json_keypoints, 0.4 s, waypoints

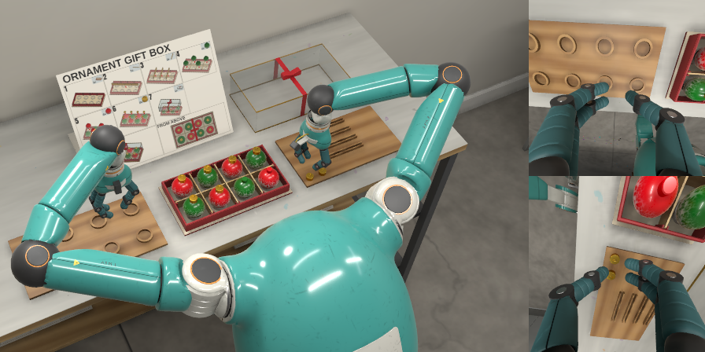R 385 -215 82, 2 0 -100, 96 28 3, 22, tips 0 -20 145, 12 19 146, -12 19 146. L 430 300 132, 1 4 -100, 0 -100 -4, 23, tips 0 21 145, 12 -19 146, -12 -19 147. Base. Camera -585 524 1543, 53 -33 -79, -47 -88 5
{"right": {"points": [381.6, -215.7, 201.6, 364.4, -221.0, 81.1, 404.8, -209.2, 82.2], "thumb": [0.0, -20.1, 145.1], "index": [11.5, 18.8, 146.3], "middle": [-11.5, 19.4, 146.2]}, "left": {"points": [429.4, 296.1, 252.1, 430.3, 279.2, 131.4, 430.3, 321.7, 133.0], "thumb": [0.0, 20.6, 145.4], "index": [11.5, -19.1, 146.4], "middle": [-11.5, -19.0, 146.5]}, "base": [0.0, 0.0, 0.000]}

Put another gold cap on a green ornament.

{"right": {"points": [376.3, -260.0, 170.0, 358.3, -260.1, 49.5, 400.4, -260.3, 50.6], "thumb": [0.0, -20.4, 145.1], "index": [11.5, 18.6, 146.4], "middle": [-11.5, 19.5, 146.2]}, "left": {"points": [429.4, 296.0, 252.3, 430.2, 278.9, 131.6, 430.2, 322.1, 133.2], "thumb": [0.0, 20.7, 145.4], "index": [11.5, -18.9, 146.4], "middle": [-11.5, -19.4, 146.5]}, "base": [-0.1, 0.2, 0.000]}
